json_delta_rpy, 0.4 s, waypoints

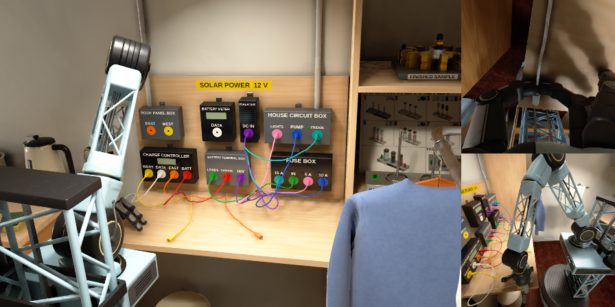R 463 248 5, -12 -10 -99, 30 -95 7, 0, tips 0 -12 156, 30 116 164, 0 6 159, -30 115 164. Base. Camera -755 -720 836, 87 34 -35, 35 -94 -5

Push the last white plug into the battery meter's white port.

{"arm": {"position": {"x": 2.1, "y": 0.7, "z": 31.9}, "rotation": {"roll": 0.0, "pitch": -0.1, "yaw": 0.0}, "thumb": {"thumb_x": 0.0, "thumb_y": 6.0, "thumb_z": -2.3}, "index": {"index_x": 0.0, "index_y": -12.9, "index_z": 8.6}, "middle": {"middle_x": 0.0, "middle_y": -9.8, "middle_z": -5.3}, "ring": {"ring_x": 0.0, "ring_y": -12.7, "ring_z": 8.5}}, "base": {"forward": -0.1, "left": 0.0, "turn_left": 0.0}}
